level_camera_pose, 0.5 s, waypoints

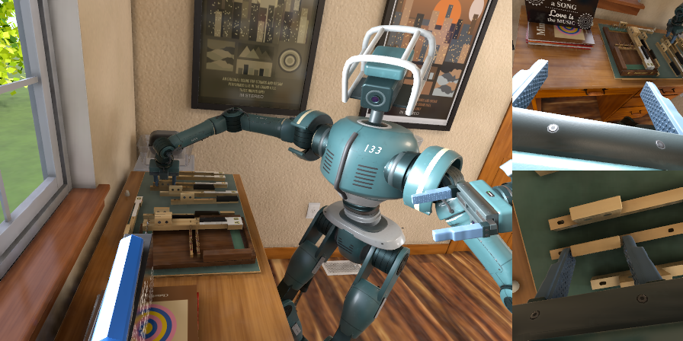R -313 582 1155, -8 90 42, 98 0 19, 57. L 370 274 519, -90 41 15, 12 -9 99, 110. Base. Camera 631, 4 39 92, 99 -11 0
R422646539492590542598500519057 L593568380410541515512491599110 B500500500

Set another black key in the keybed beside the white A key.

R422643539492590542598501519040
